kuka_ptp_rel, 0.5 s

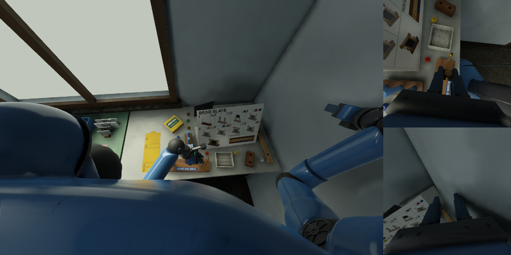R joints 34 30 129 24 -109 169, 556 -430 471, 79 -6 -62, -8 -100 0, 33. L joints -21 -23 132 25 -89 130, 306 30 153, 14 -51 -85, -96 -27 0, 21. Torso joints 739. Base. Camera 95 21 868, 48 14 -87, 29 -96 0

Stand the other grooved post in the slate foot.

R: GRIP(34.3)
L: PTP_REL {A1 -0.57, A2 -0.31, A3 -1.59, A4 -0.64, A5 1.86, A6 -0.46}
L: GRIP(0.0)
